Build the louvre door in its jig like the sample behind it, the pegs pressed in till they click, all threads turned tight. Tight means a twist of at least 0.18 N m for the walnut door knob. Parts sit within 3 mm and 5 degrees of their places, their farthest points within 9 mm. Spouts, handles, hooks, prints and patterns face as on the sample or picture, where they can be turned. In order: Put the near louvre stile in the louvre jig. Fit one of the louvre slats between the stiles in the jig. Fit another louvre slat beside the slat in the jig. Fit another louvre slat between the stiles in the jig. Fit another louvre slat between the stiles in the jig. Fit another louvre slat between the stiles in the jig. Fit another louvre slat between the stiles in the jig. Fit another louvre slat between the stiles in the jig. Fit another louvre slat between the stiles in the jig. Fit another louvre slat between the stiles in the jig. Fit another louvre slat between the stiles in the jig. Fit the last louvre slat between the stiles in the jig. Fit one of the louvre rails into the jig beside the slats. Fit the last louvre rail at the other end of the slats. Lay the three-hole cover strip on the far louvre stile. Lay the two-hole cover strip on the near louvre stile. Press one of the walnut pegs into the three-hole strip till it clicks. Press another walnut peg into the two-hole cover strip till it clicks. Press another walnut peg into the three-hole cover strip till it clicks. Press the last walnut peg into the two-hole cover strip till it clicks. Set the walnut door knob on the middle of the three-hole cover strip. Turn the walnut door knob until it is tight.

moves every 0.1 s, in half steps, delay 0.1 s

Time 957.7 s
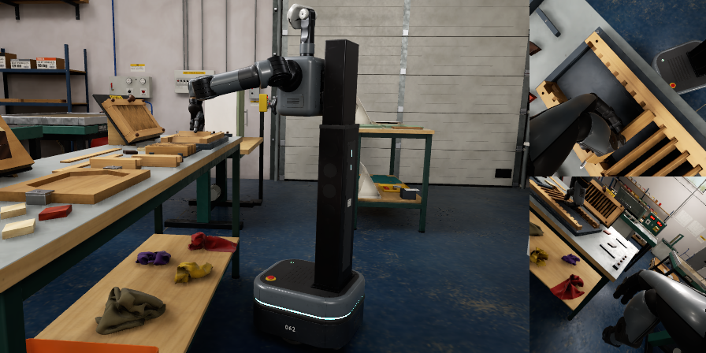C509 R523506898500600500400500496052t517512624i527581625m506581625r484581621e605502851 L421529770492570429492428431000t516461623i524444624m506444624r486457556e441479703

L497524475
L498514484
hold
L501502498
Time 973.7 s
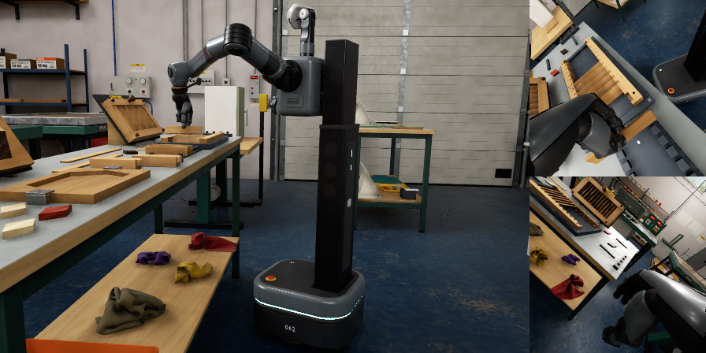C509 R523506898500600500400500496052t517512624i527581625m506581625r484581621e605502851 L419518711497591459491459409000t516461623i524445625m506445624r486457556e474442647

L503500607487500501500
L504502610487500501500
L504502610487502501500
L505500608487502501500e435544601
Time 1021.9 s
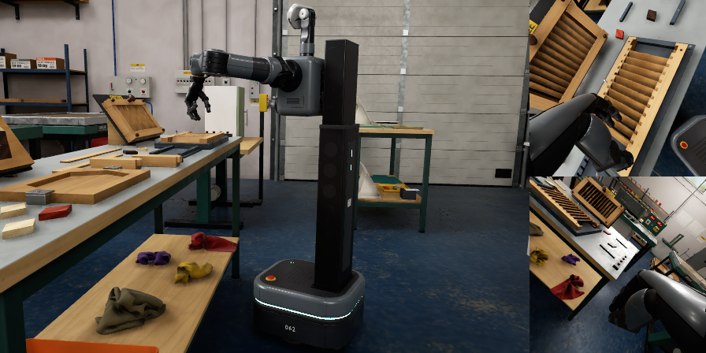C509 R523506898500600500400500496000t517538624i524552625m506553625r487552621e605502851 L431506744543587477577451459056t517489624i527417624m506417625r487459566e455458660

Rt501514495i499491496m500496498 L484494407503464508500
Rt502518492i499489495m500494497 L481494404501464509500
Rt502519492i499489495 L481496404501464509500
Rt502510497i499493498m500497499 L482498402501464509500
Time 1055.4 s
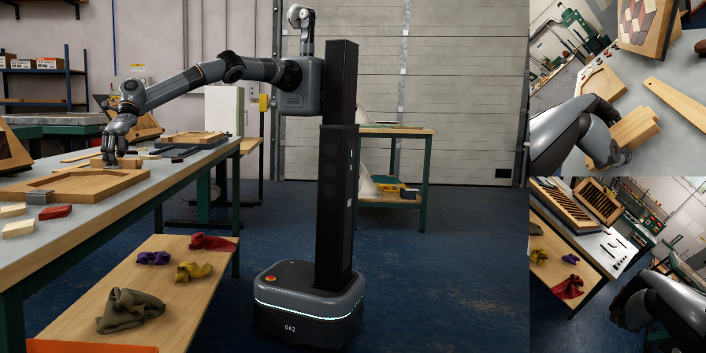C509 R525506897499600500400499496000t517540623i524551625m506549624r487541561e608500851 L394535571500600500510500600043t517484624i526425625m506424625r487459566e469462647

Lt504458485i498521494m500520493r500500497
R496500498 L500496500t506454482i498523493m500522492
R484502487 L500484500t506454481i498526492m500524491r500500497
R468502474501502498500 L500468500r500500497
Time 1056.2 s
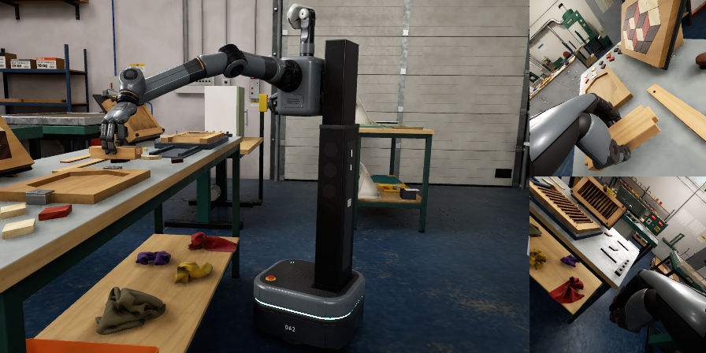C509 R513506888501600500400501497000t517540623i524551625m506549624r487541561e606499853 L394525571500600500510500600038t516480624i526426625m506425624r487459561e471456646

R413506434500502500500 L504448532500518500500r500499497
R413506432500504500500 L506470548500528500500
R415506433 L510490558500534500500
R413504434500502500500 L513496564500536500500
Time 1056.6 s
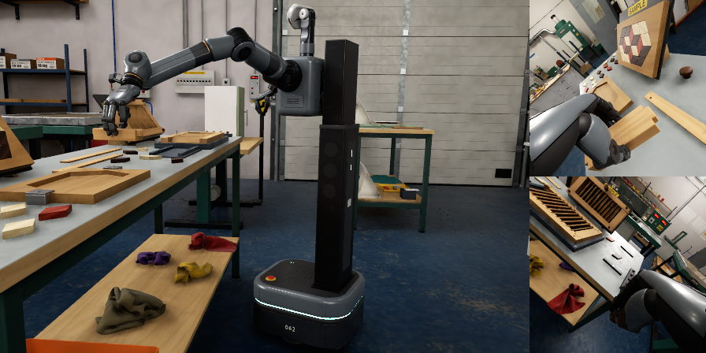C509 R494508874503600500400503499000t517540623i524551625m506549624r487541561e597495861 L394514578500600499523501597038t516480624i526426625m506425624r487458558e479442645

R411504433498502499500 L512500566501538498500t507454480r500499499
R413506434499502497500 L510500565503538499500e534458507
R413506434500502500500 L508500564502536501500
R412504431500504500500 L508498564502538501500
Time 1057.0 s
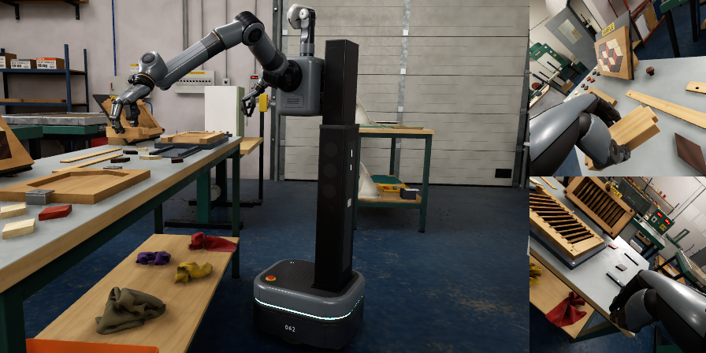C509 R478509861504600500400504500000t517540623i524551625m506549624r487541561e581491869 L397513590500600499546501589038t516480624i526426625m506425624r486458557e487429647

R413504432 L511498563500538500500
R411504433500502500500 L510498565500538500500
R412506431500502500500 L509500567500538500500
R412506431498502499500 L508498564500536500500
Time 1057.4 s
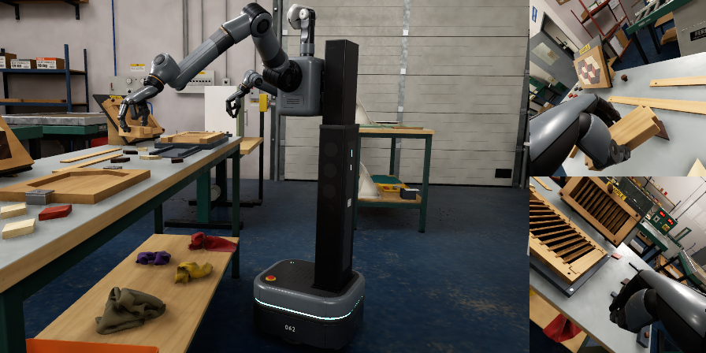C509 R457510844506600500400506502000t517540623i524551625m506549624r487541561e559492870 L399513606500600499572501570038t516480624i526426625m506425624r486457556e493422649

R412506431498502499500 L508498564503536499500
R413504432500502500500 L508498564503538499500
R413504432501502498500 L510500565500538500500
R413504432501502498500 L511500563500538500500
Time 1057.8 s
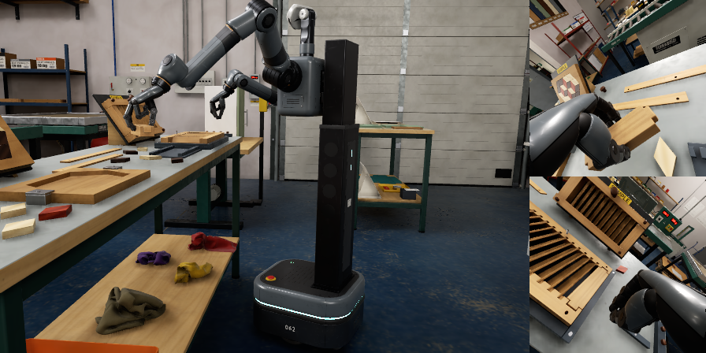C509 R438511830507600499400507504000t517540623i524551625m506549624r487541561e536494864 L401513620500600500588500547038t516480624i526426625m506425624r486457556e497418651

R412506431500502500500 L510500565500538500500
R412506431500502500500 L509500567500536500500
R412504431500504500500 L510500565500536500500
R415504433500504500500 L510500565503538499500
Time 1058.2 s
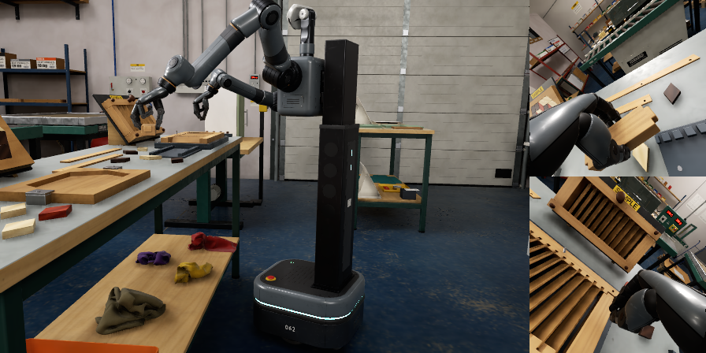C509 R419513815510600500401510506000t517540623i524551625m506549624r487541561e516491852 L403513634500600499598500521038t516480624i526426625m506425624r486457556e500415653

R424506438 L510500565503538499500
R433510447 L511500567500538500500
R454526464500502500500 L512498566498538499500
R473538480 L509498567500538500500t508454480
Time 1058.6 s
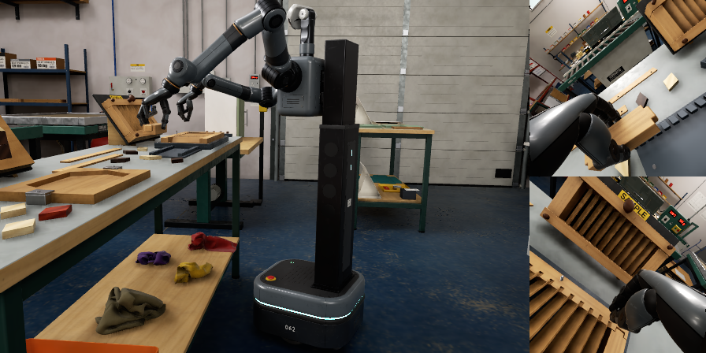C509 R402514802510599500401510507000t517540623i524551625m506549624r487541561e502485837 L405514648500600500600500493038t516480624i526426625m506425624r486457556e505418649

R488538493 L509498567500538500500
R496528498 L510498565500538500500
R502516501 L510498565500538500500
L510498565501538498500
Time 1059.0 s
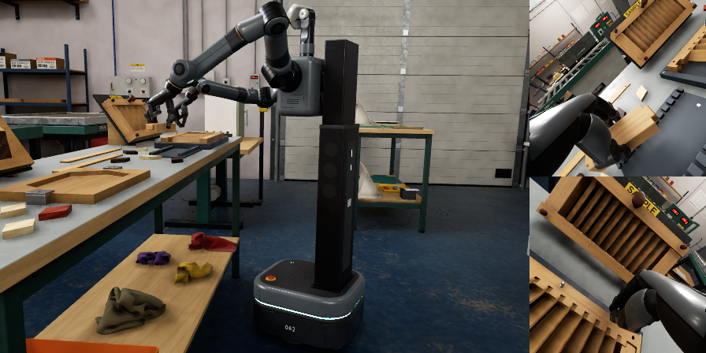C509 R398521799511599500401511508000t517540623i524551625m506549624r487541561e500486832 L407514660500600500595500468038t517480624i526426625m506426624r486457556e507423645

L510498565501538498500
L510498565500538500500
L510500565500536500500
L510498565500536500500
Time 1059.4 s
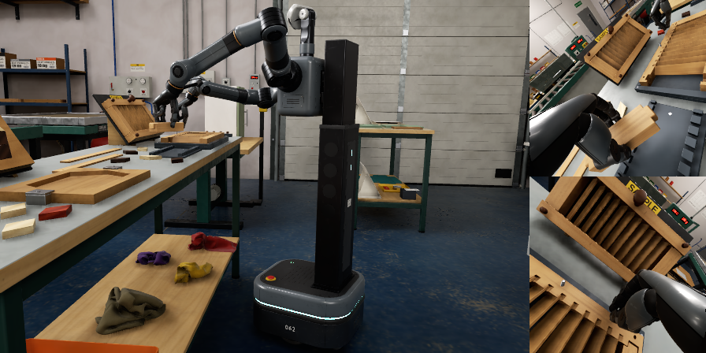C509 R398522799510599500401510508000t517540623i524551625m506549624r487541561e500487832 L409514676500600500580500440038t517480624i526426625m506426624r486457556e506428642

L509498562500538500500
L509498562500538500500
L510498565500538500500
L510498565500536500500
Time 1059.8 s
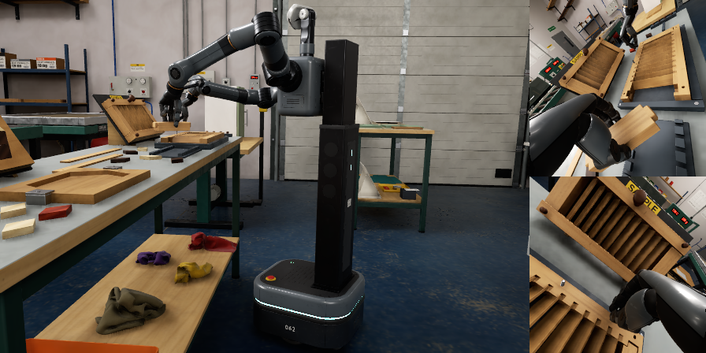C509 R398522799510599499401510508000t517540623i524551625m506549624r487541561e500487832 L411514690500600500560500420038t517480624i526426625m506426624r486457556e500432641

L510498565500536500500
L508498564500538500500
L508498564500538500500
L510498565500536500500
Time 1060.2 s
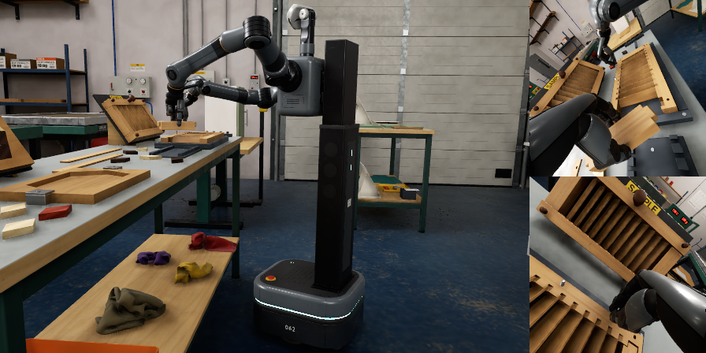C509 R398522799510599500401510508000t517540623i524551625m506549624r487541561e500487832 L413514704500600499534499406038t517480624i526426625m506426624r486457556e492435642

L511498563501536498500
L510500560501534498500
L508500553502530501500
L508502544502526501500
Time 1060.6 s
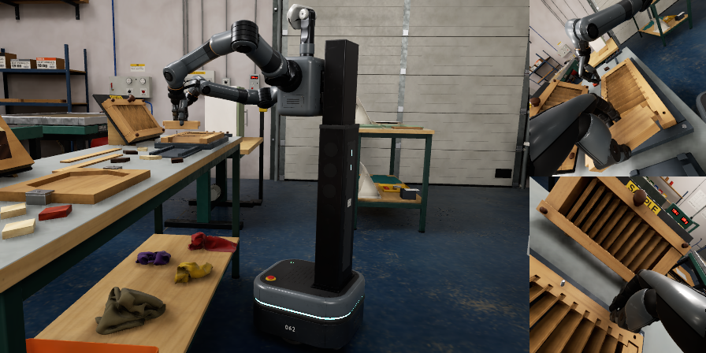C509 R398522799510599500401510508000t517540623i524551625m506549624r487541561e500487832 L415514718501600500508500400038t517480624i526426625m506426624r486457556e481438645

L504518532500518500500
L503534519500510500500
L501534507500504500500
L501524503
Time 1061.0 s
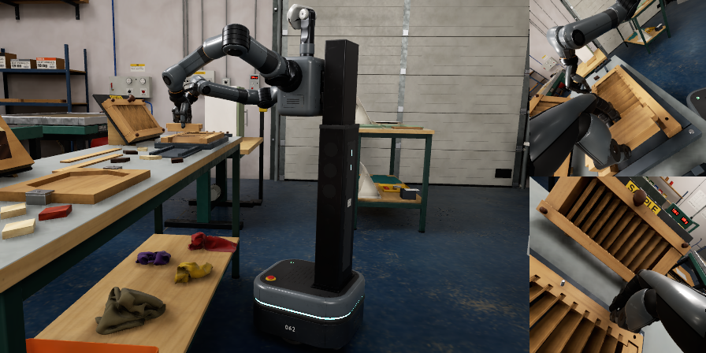C509 R398522799510599499401510508000t517540623i524551625m506549624r487541561e500487832 L416517725501600500494500400038t517480624i526426625m506426624r486457556e474440648

L502512501
L503504499
hold
L500498500
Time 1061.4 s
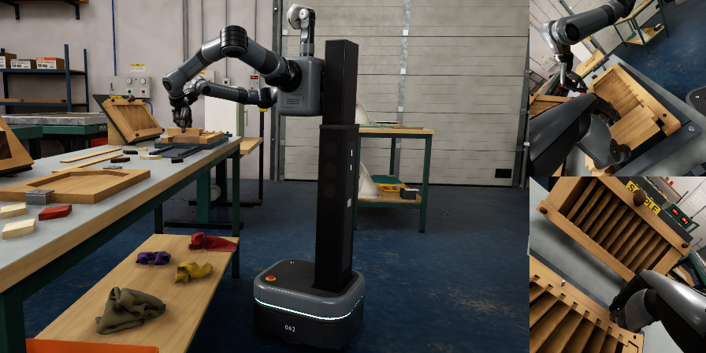C509 R398522799510599499401510508000t517540623i524551625m506549624r487541561e500487832 L416522725501600500493500400038t517480624i526426625m506426624r486457556e473441648

R500502500
R500514500 L500498500499502497500
R500526500498498499500 L500496500499504493500
R499530502 L500496500498502490500
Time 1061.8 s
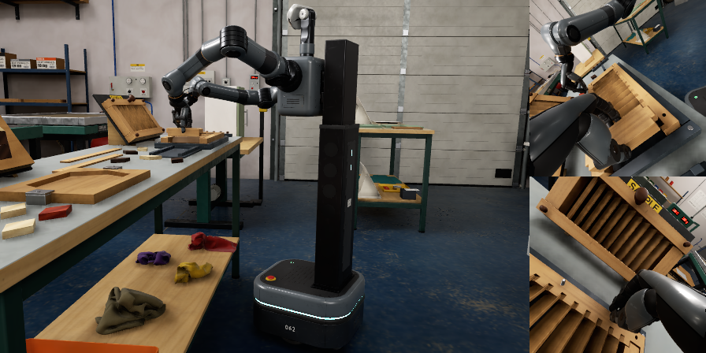C509 R398524799510599499401510508000t517540623i524551625m506549624r487541561e500487832 L416522725502600499492500400038t517480624i526426625m506426624r486457556e473441648

R500528500 L500500500498502490500t505454480m500523492
R498522499 L502506501
R500526500501500498500 L500512500
R502528501t501504499 L496512500
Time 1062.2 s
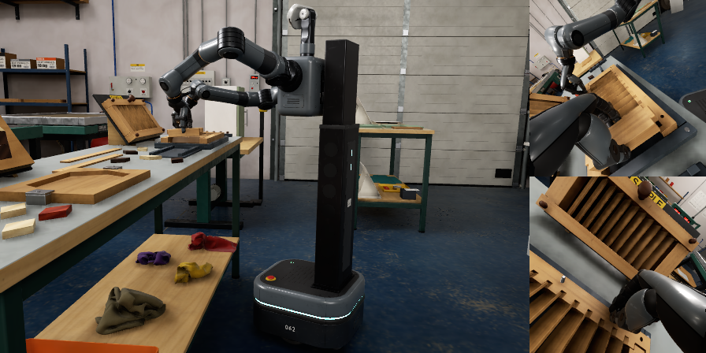C509 R397527799510600499401510507000t516539623i524549624m506549624r487541561e501489831 L417522725507600498490499400038t516480624i526426625m506425624r486457556e470442650

Rt501504499i500501500 L490506502
Rt501504499 L492504503501500503500
Rt503520492i499494497m500493496 L497504501501500507500
Rt505535482i499485493m500486491 L500506500501500509500
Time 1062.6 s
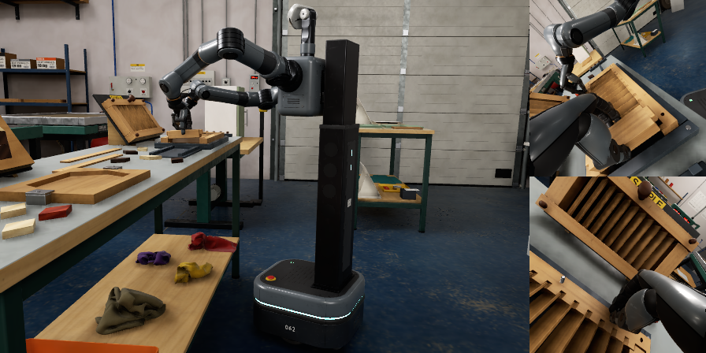C509 R397527799509600499401509507000t516539623i524549623m506549624r487541561e500489831 L416524725506600499491499400038t517480624i526426625m506426624r486457556e470443650

Rt508542474i498480489m500482488r500500498 L498506499499500508500
Ri498480489m500483488 L497506501
R504526500r500501497 L497506501
L497512501
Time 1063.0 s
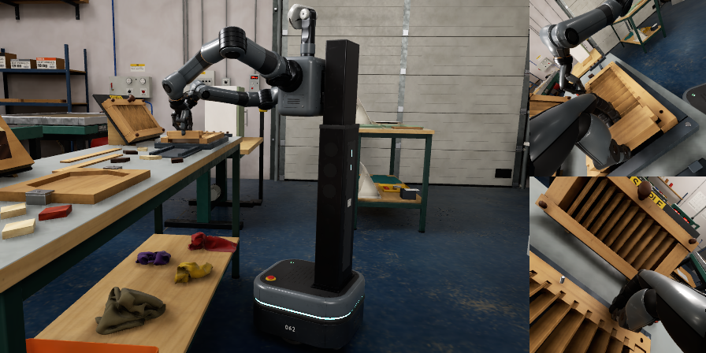C509 R397527799509600499401509507000t515543622i524548623m506547622r487542559e500489831 L416525725501600498491499400038t517480624i526426625m506426625r486457556e471442649

Rr500501498 L497518501
L497524501
L497526501
Rt507533480i499483491m500487491r500501498 L498526499
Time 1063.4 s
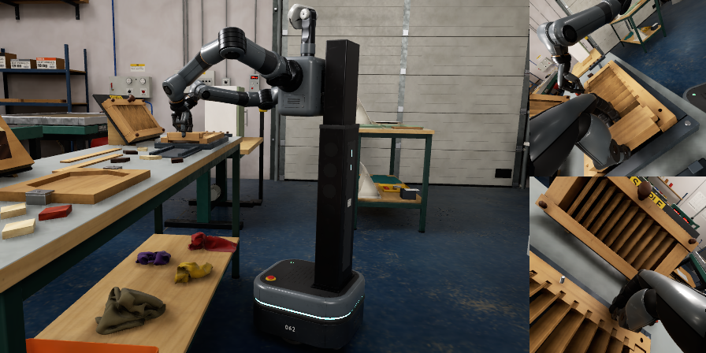C509 R397527799509600499401509507000t515544622i524548623m506547622r486543557e500489831 L417527725500600499491499400038t517480624i526426625m506426625r486457556e471442649

Rt505526486i499488494m500491494r500501498 L498524499
Rt503519490i499492496m500494496r500501498
Rt502511494i500496498m500498499r500501498
Rt501503498i500499500m500501501r500501498
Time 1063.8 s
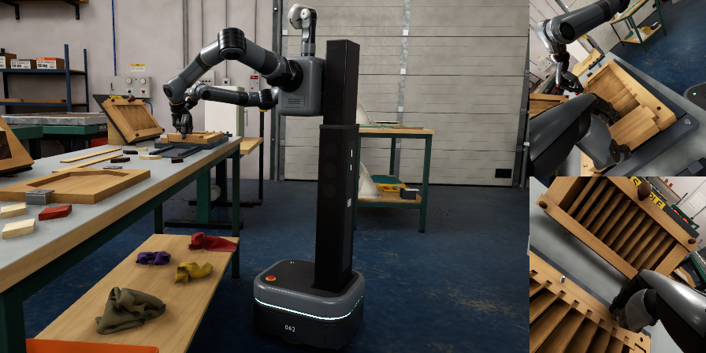C509 R397527799509600499401509507000t515543622i524549624m506548623r486544555e500489831 L417529725500600499491499400038t517480624i526426625m506426624r486457556e470443649

Rt500497500i500503502m500504503r500501499
Ri500504502m500504502r500499502 Lt504464488i498520495m500518494
Rr500499504 L496508498t501487498i500507499m500506499
Rt500501499r500498505 L496500498t500501500i500499500m500499500
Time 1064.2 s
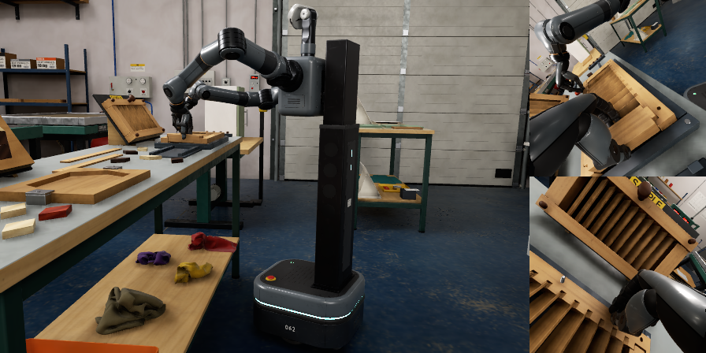C509 R397527799509600499401509507000t515538622i524549624m506550624r486543555e500489831 L417529725500600499491499400039t517481624i526426625m506426624r486457556e470443649

Lt500501500i500499500m500499500
Rr500499503 L498496499t500501500i500498500m500499500
R504530502m500502501 L497484501t500502500i500498500m500498500
R502532501 L498470499t500506499i500495500m500495500r500501502
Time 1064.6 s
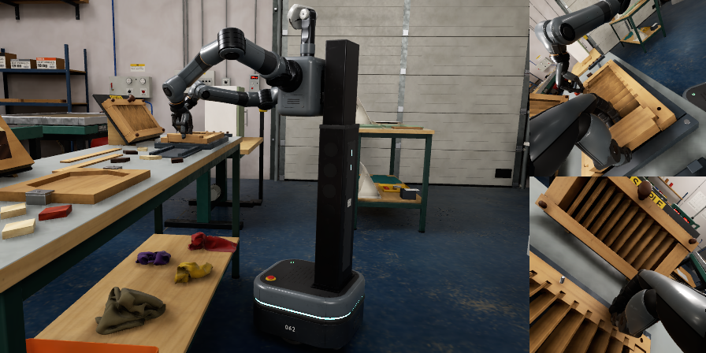C509 R397527799509600499401509507000t514538622i524548623m506550624r487541560e500489831 L417528725501600499491499400044t517483624i526423625m506423625r486457556e471443649

R502536501 L497468492498500499500t500510499i501491499m500489499r500501505
R502538501m500502501 L494474482496500500500t500507500i501493500m500491500r500503506
R502538501 L493486469491498501500t500503500i500498500m500497500r500502506
Rm500502501 L493496460487498501500t500499500m500502500r500501505
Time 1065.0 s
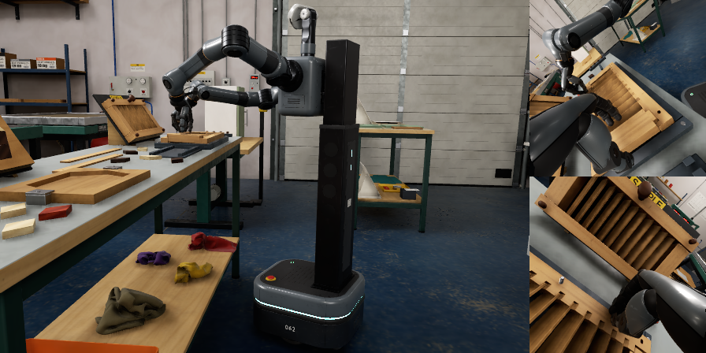C509 R397527799509600499401509507000t514537622i523546623m506549623r487541561e500489830 L417521723500600497491497400060t517491623i527416625m506414624r487459560e473441648

R502538501 L492506466489498500500t500498500r500500504
L493516480494498500500m500502500
R499538502t502510497i500503501m500498500r500500501 L493526491r500500502
Rt505527489i500494497m500491495 L494530498
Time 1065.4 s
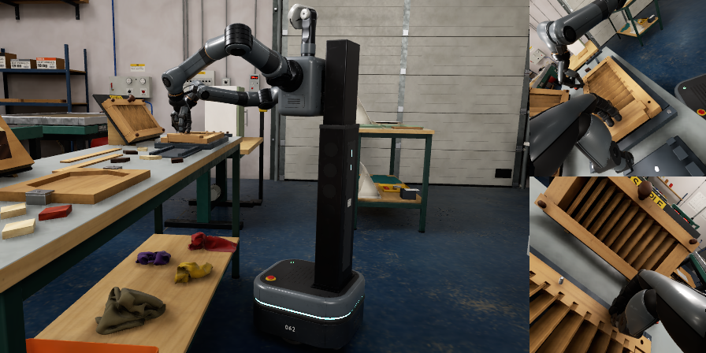C509 R396527799509600499401509507000t514537622i523545622m506549623r487541561e500488830 L416522715499599490493490401057t517490623i527417625m506416624r487460566e476440647

R499538502t508541477i499487492m500484490r500500499 L495530502
R497538501t509542476i499485491m500483489r500500497 L495536502
L496538500i500499500
Rr500501497 L496534500
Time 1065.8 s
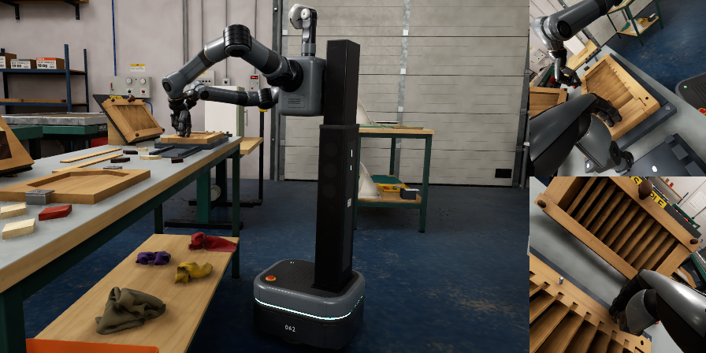C509 R396528799509600499401509507000t513542621i523545622m506548622r487541559e499488829 L416526716499600491493491401056t517490623i527418625m506417624r487460567e475441647

Ri499484491 L494530498i500498500
Rt510539476
Rr500501499 Li500497501
Rm500483488 Li500496501
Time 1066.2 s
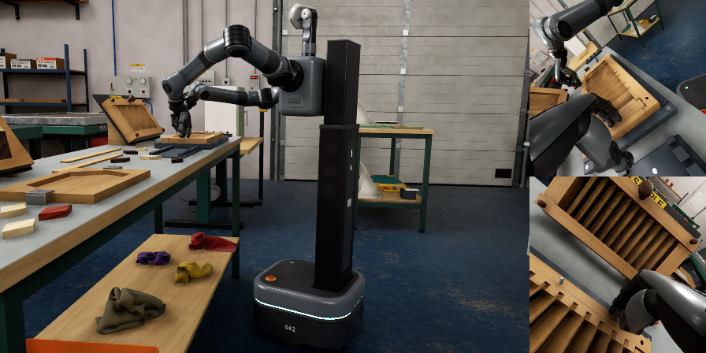C509 R396528799509600499401509507000t514543621i523545622m506548623r486542557e499488829 L416527716499600492493492401055t517490623i527419624m506418624r487460567e474441647

R497534501t510538477i499482491m500483489 L495526496m500498501
R502522501t509534482i499484493m500485491 L495510496
R504506500t508530485i499487494m500487492 L494492498i500495501
R506484500i499489494m500487492r500499501 L496470500i500496501m500499501
R506462500t508531484i499489493e499480513 L499452502i500500501
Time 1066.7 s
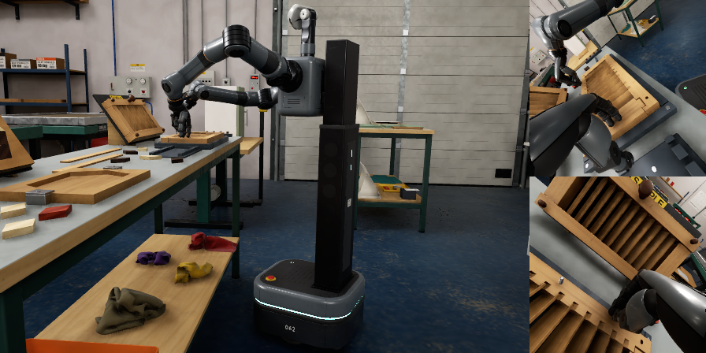C509 R397527799510600499401510507000t513542622i523545623m506549623r486543557e500488830 L416527716500600492493492401057t517490623i527417625m506416624r487460567e475441647

R506446500t508532483i499487492m500485491 L503454499i500502500m500501500
R505448498t508532482i499486492m500484490 L503470499i500503499
R500464500t508533482i499485492 L500488500i500502499
R497478501t508533481i499484492m500483489 L497498501
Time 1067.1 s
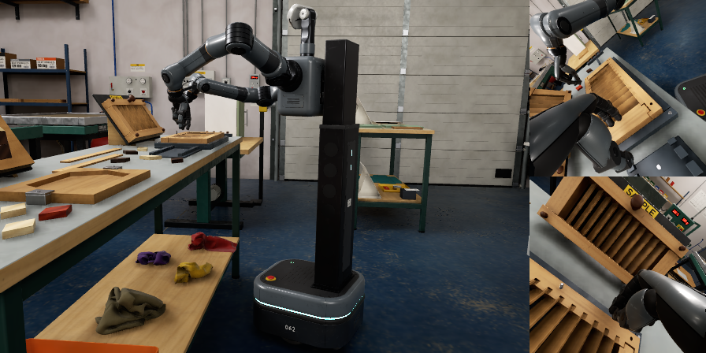C509 R398518799511599499401511507000t514544622i524547623m506550624r487542558e499484832 L416517715499599490493490401057t517490623i527416625m506416625r487460567e478439646

R499490502t507527486i499488494m500487492r500501498
Rt506519490i499492496m500490494
Rt506512494i500496498m500494497r500501498
Rt505504498i500500499m500498499r500501498
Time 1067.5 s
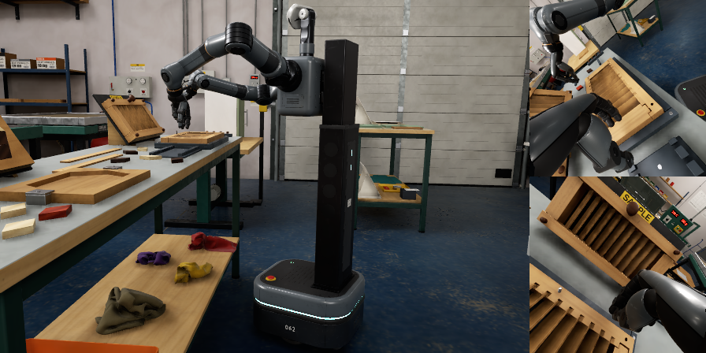C509 R398515799511599499401511507000t514544622i524548623m506550624r486543556e499483832 L416517716500599490493490401056t517490623i527417624m506417625r487460567e478439646

Rt504498500i500503501m500502501
Ri500503501r500500501
R500502500t502499499r500499504
R500502500r500498505
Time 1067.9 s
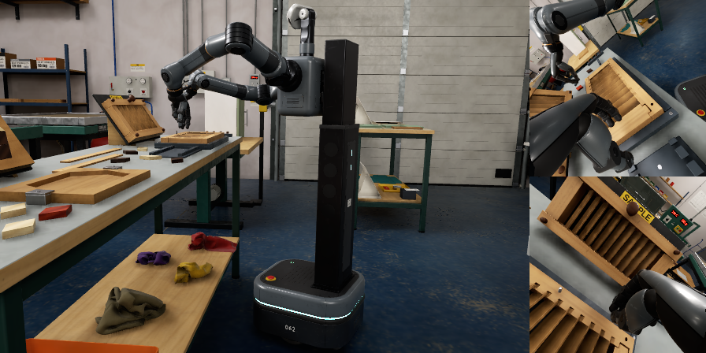C509 R397515799511599499401511507000t516541622i524552624m506552625r486543555e499483832 L416517716500599490493490401056t517490623i527417624m506417625r487460567e478439646

Rt501500499m500499500
Rt503516494i499491497m500492496r500499503
Rt506531484i499483492m500484490r500500501
Rt507535479i498480490m500482488r500501498
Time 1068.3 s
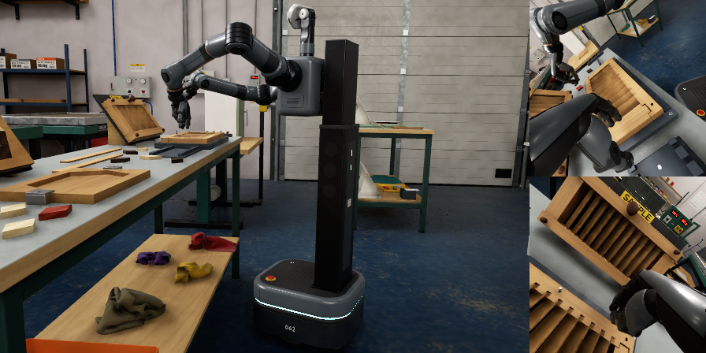C509 R397515799511599499401511507000t517541621i524552625m506550624r487541560e499483832 L416517716500599490493490401056t517490623i527417624m506417625r487460567e478439646

Rt505526485i499484492m500488492 Lt500501500i500499500m500501499
Rt503517491i499488495m500493496 Lt500505501i501493501m500512496
Rt502509495i499492497m500497499r500501498 Lt500514501i502485501m500530481
Rt501501498i500496499m500501501r500501498 Lt500519499i502481499m500536463
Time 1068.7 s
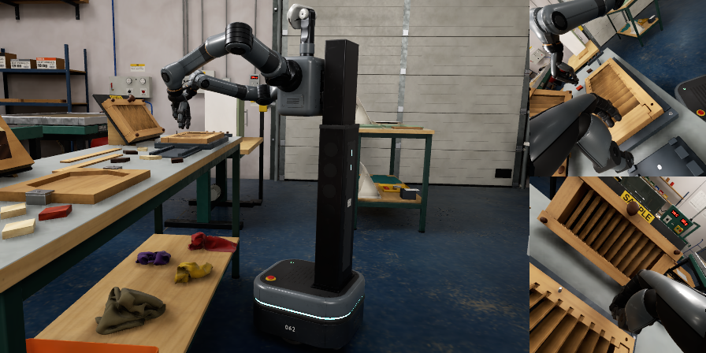C509 R397515799511599499401511507000t517546619i524553625m506547622r487542558e499483832 L416517716500599490493490401057t517491624i527415625m506419624r487460567e478439646

Rt500494500i500501500m500504502r500501498 Lt500518497i501485498m500527459
Rt499494501i500501501m500504502r500500499
Rr500499502 Lt500506499
Ri500499500r500498503 Li500499500m500501494
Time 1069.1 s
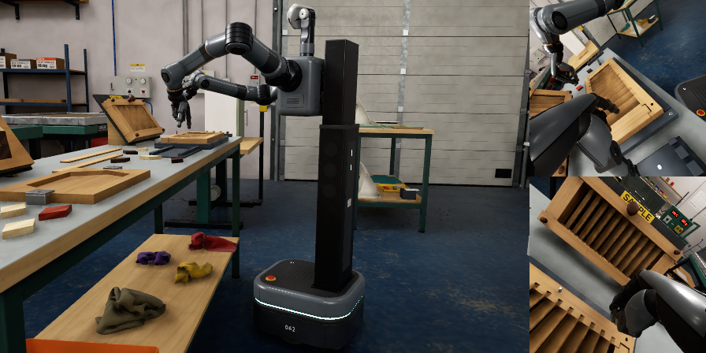C509 R397515799511599499401511507000t517541620i524554625m506550624r486543556e499483832 L416517716500599490493490401069t517511622i529396624m506456582r487460567e478439646

Rt500500501i500498499r500498504 Lm500500496
Rt501510497i499493497m500495497r500499503
Rt504526489i499485493m500487492
Rt507538477i498478488m500480486r500501500
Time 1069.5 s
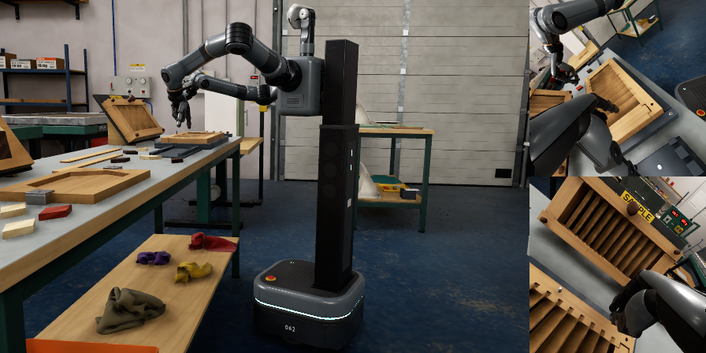C509 R397515799511599499401511507000t517540621i524552625m506551625r487541560e499483832 L416517716500599490493490401071t517513622i529395624m506456576r487460567e478439646

Rt505530484i499483491m500486491r500501497
Rt504521489i499487494m500491494
Rt502512493i499491496m500494497
Rt501505497i500495498m500498499r500501498
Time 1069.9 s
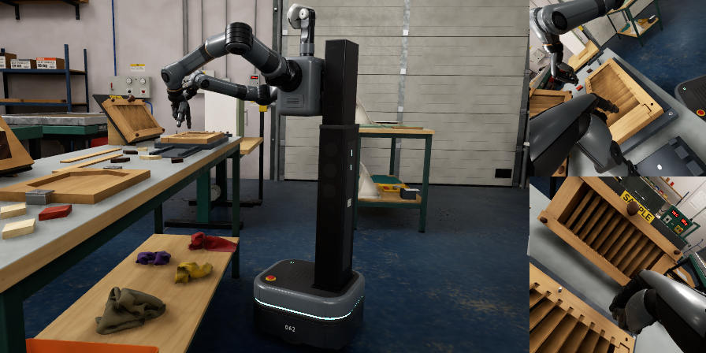C509 R397515799511599499401511507000t516546620i524552625m506548623r487542558e499483832 L416517716500599490493490401071t517513622i529395624m506456575r487460567e478439646

Rt500497500i500499500m500501501r500501498
R507500505t499494501i500501501m500503502r500501498 L497500497500498500500t500489502i500504501
R520498515t499494501i500501501r500500501 L488498488500492500500t500484501i499509501
R538498529r500499503 L477498477500482500500t500483497i499511501
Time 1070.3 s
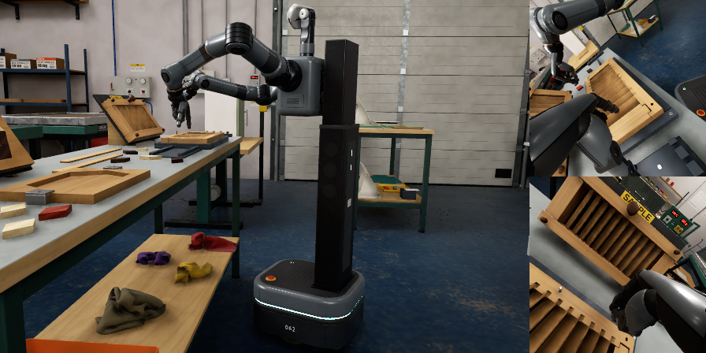C509 R398515799511599499401511507000t517543620i524553625m506549624r486543556e499483833 L415517715500599490493490401069t517512622i529396624m506456575r487460567e478439646

R559496546499498502500t500501499i500497499m500499499r500498504 L465498464502472501500t500487493i499512498
R573494558t503520491i499487494m500490494r500498503 L456496454502466501500t500487486i499512493
R582494564499498502500t506535481i498479489m500483488r500499501 L452496450501464503500t500488488i499512488
R584494565t500490503i500503501m500503502r500499507 L452498450501462503500t500494492i499512486
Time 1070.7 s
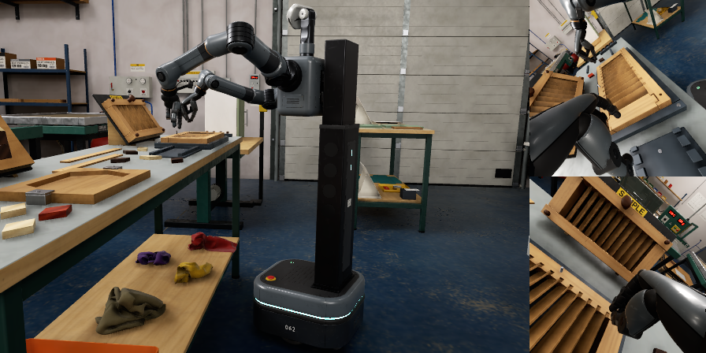C509 R409514808510600499401510507000t516542619i524551625m506550624r487541559e508489844 L408517708502600491512491401040t517491617i527412623m506456575r487460567e479438646

R584494565500498500500t500490503r500499507e577514564 L450498449502462501500t500497496i499509490
R584494565502496501500t500490503 L450496449502462501500t500498498i500503495
R584494565 L452498450501462503500t500497499i500499501
R585494566500498500500t500498501 L450498449501462503500t500499500i500501500
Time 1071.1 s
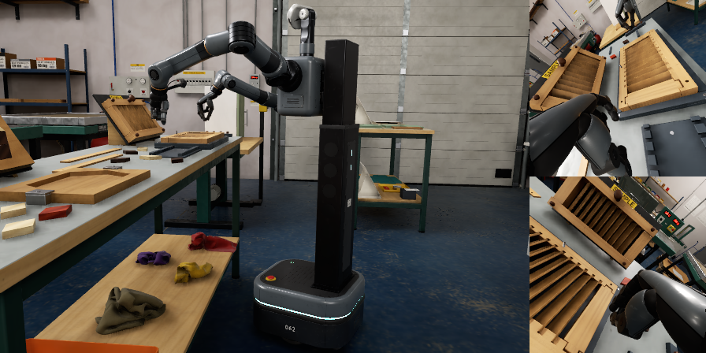C509 R428513822507600499400507505000t516536621i524554626m506552626r487540566e526493858 L397516697503600493540492409027t517484608i527424609m506456575r487460567e480438645

R584494565t500499501i500499499m500500499 L452496450503462503500
R585494567500498500500 L450496449503462503500i500502499
R585494567499496502500t501501501 L450498449501462503500
R584494565m500499500 L451498452501462503500
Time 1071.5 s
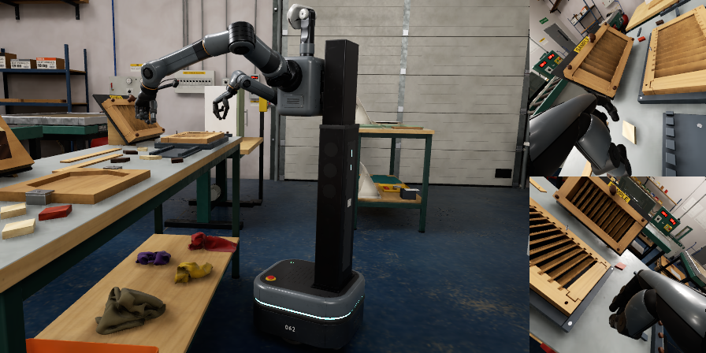C509 R446512836506600500400506504002t516534622i524552625m506552625r487540567e546494867 L386516686504600496564494424025t517482608i527425609m506456575r487460567e479438645

R584492565500498500500t501502501i500499500 L451496452501462503500
R585492567500498500500t500503500 L450496449501462503500
R584494565499498502500t500504500 L450496449501462503500
R584494565499498502500t500505501 L452498450499462502500
